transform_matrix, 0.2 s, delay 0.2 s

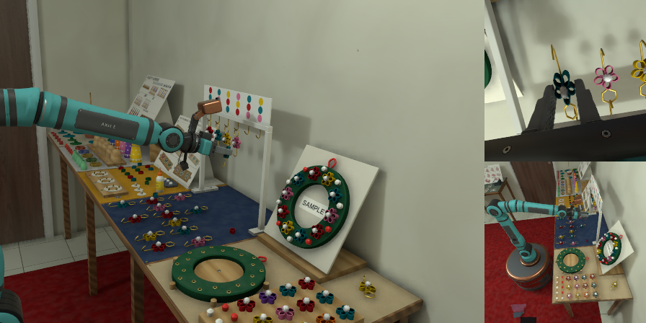R 783 -10 273, 96 -1 -27, 1 100 -2, 26. Base. Camera 91 -1139 601, 54 80 -26, 84 -54 6
matrix: -0.273 0.010 0.962 0.783 -0.013 1.000 -0.014 -0.010 -0.962 -0.016 -0.272 0.273; gripper: 0.026
base: 0.000 0.000 0.000

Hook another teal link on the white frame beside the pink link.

matrix: -0.011 0.003 1.000 0.829 0.007 1.000 -0.003 -0.009 -1.000 0.007 -0.011 0.302; gripper: 0.022
